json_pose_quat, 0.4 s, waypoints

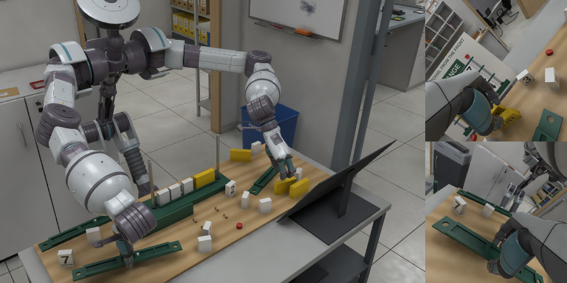R 825 -349 72, -1 0 -100, -97 25 1, 35, tips 22 29 154, 30 85 155, 5 85 155. L 833 291 115, 4 24 -97, -98 20 1, 26, tips 21 -35 153, 30 -82 155, 5 -81 154. Base. Camera 1683 -666 988, -69 52 -51, 60 80 0
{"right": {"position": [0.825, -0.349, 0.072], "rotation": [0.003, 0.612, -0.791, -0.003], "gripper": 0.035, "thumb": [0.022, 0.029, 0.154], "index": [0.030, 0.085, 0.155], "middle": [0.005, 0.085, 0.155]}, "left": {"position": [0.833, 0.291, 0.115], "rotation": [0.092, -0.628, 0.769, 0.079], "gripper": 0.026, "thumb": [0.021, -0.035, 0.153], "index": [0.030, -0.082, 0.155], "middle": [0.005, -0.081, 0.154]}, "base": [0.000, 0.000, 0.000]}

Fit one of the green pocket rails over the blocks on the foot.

{"right": {"position": [0.792, -0.338, 0.168], "rotation": [-0.010, 0.435, -0.900, -0.033], "gripper": 0.021, "thumb": [0.022, 0.040, 0.152], "index": [0.030, 0.079, 0.153], "middle": [0.006, 0.081, 0.153]}, "left": {"position": [0.837, 0.293, 0.107], "rotation": [0.098, -0.626, 0.770, 0.075], "gripper": 0.027, "index": [0.030, -0.081, 0.155]}}
